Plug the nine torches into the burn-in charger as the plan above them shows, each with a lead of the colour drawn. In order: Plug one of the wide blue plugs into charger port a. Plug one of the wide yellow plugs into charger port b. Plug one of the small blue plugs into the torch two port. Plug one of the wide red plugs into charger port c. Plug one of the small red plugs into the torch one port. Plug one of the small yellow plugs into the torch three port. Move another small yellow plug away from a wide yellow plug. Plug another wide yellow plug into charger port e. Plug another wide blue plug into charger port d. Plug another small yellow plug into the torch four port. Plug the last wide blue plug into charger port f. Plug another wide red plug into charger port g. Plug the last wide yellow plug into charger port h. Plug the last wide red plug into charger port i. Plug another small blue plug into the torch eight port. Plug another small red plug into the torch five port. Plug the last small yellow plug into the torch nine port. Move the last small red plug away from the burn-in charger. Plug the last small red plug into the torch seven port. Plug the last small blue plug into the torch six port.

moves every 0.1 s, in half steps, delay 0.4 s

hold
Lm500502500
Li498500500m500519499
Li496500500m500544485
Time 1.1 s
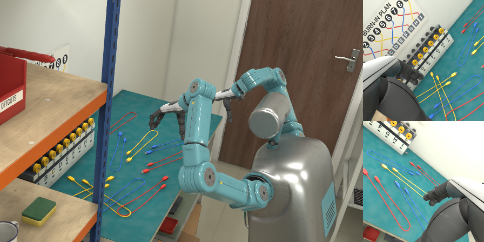C528 R572726706500600500413500550096t515488623i521606624m504606625e634697752 L518705620500600500586500450096t515512623i521394624m504394625e541706555

Li495500500m501556462
Li496500500m502543456
Lm502520467
hold
Lm500502493
Lm500500495
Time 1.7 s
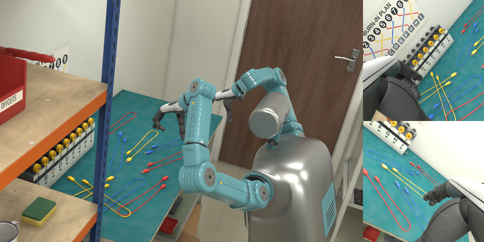C528 R572726706500600500413500550096t515488623i521606624m504606625e634697752 L518705620500600500586500450077t515512623i517394624m505446601e541706555

Rm500498500
Ri498500500m500481499
Ri496500500m500456485
Ri495500500m501444462
Ri496500500m502457456
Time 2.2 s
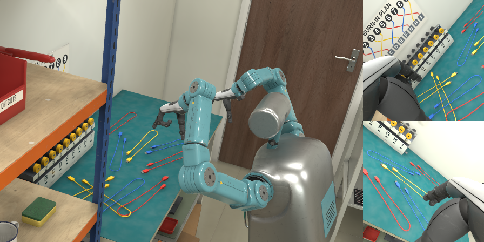C528 R572726706500600500413500550096t515488623i521606624m504606625e634697752 L518705620500600500586500450072t515512623i516395624m506457575e541706555

Rm502480467
hold
Rm501498493
Rm500500495
R503494499e483512504 L503492499e484508513
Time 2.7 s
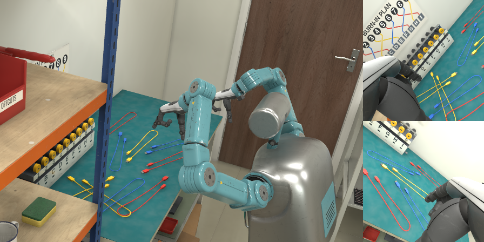C528 R572726706500600500413500550073t515488623i516605624m505546587e634697752 L518705620500600500586500450072t515512623i516395624m506456574e541706555

R503480497e458524507 L505478498e469508529
R501468498e448526505 L503470499500500500500e478494523
R500470500e451526500 L500472500e496482511
R497486501e462526498 L497486501e500486504
R494502504e477518497 L492500503
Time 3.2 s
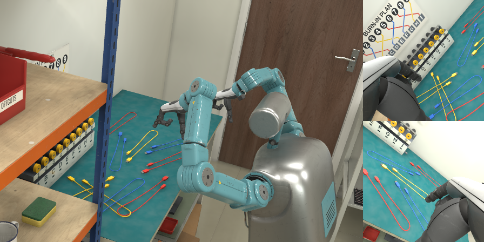C528 R573725706500600500413500550072t515488623i516605624m506544575e633698753 L519703620500600500586500450072t515512623i516395624m506456574e540706556

hold
hold
hold
B503501505
B509502515
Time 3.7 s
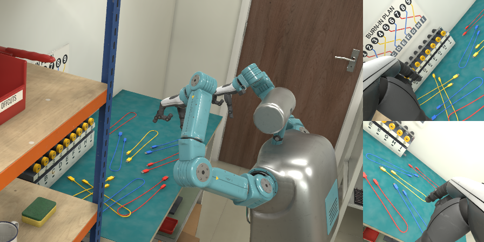C528 R572721706500600500413500550072t515488623i516605624m506544574e622704753 L518699620500600500586500450072t515512623i516395624m506456574e538704559

R498500499 B516503528
B524505541
B530508553
B535509561
B539510567
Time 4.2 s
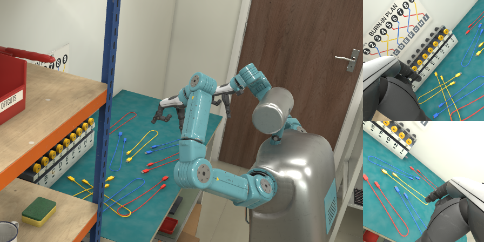C528 R569720705500600500412500548072t515488623i516605624m506544574e618704753 L517698618499600500587501451072t515512623i516395624m506456574e537704557

B541511571
B541511573
B540511572
B538510568
B535509561
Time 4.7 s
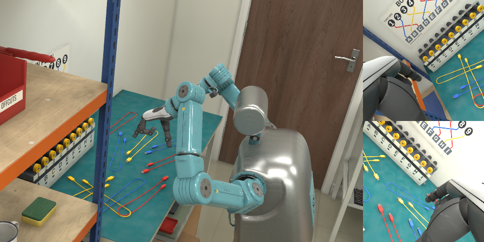C528 R537720688500600500404500529072t515488623i516605624m506544574e575704745 L504699593499600500596501471072t515512623i516395624m506456574e537704537

B530508552
B524506541
B516504529
B509502516
hold
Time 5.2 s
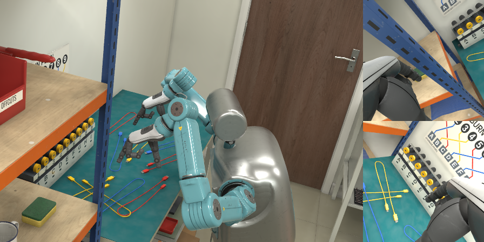C528 R502720658500600500400500503072t515488623i516605624m506544574e524704723 L496699557500600500600500497072t515512623i516395624m506456574e542704513

hold
hold
hold
hold
R496508494t500505501i500490501
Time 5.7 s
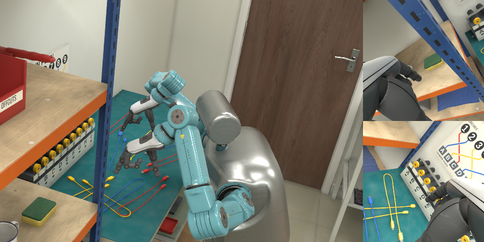C528 R492720645500600500400500493072t515488623i516605624m506544574e507704712 L495699544500600500600500507072t515512623i516395624m506456574e546704504

R493518486502496501500t500510501i500485501e500498496
R485530477504488500500t500511501i500484497e501498503
R481538471504480500500t500511500i500487489e502498501
R481544467507470503500t500511495i500487483e501500503
R480546464511458504500t500512487i501490486e501500503
